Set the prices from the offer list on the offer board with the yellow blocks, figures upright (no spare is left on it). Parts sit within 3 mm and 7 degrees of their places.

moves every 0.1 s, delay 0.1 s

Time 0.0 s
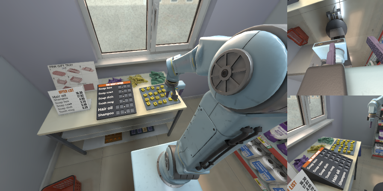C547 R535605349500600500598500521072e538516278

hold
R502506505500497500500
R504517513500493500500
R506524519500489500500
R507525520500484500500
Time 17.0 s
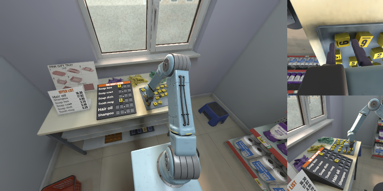C547 R511675388499600500457500590038e535555351

R500506500
R500503500500500500462
R500501500
R500501500
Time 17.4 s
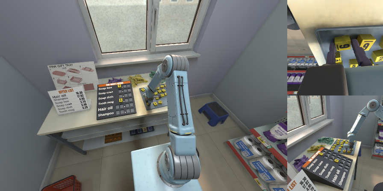C547 R511676388499600500457500590033e535556352

hold
hold
hold
hold
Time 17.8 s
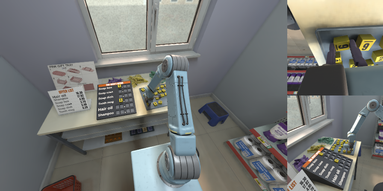C547 R511677388499600500457500590032e535556352

R501488500
R498474502
R485469510502502500500
R471473519504504501500
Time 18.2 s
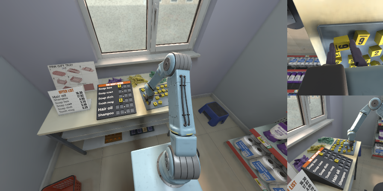C547 R509668390499600501458499591032e535551348

R463479524505504501500
R461482526505504501500
R459484527505504501500
R459485527505504502500
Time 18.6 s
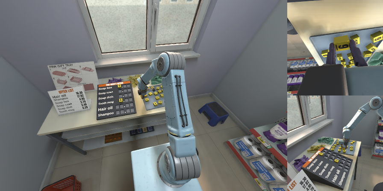C547 R492660400498600508464492593032e526552347

R460486527505505502500
R460486527505505502500
R459486527505504501500
R459485528505504502500
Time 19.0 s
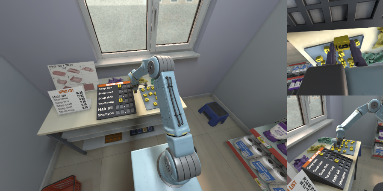C547 R475653412496599515471484594032e515557349

R459487527505504502500
R460489527505504502500
R460493527505504502500
R464499526505504502500
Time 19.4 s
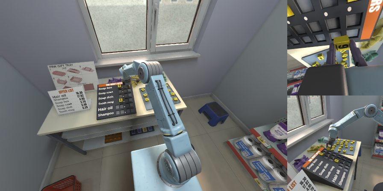C547 R457649423494597522478477595032e504566352

R477507519
R491512509
R500508503
hold
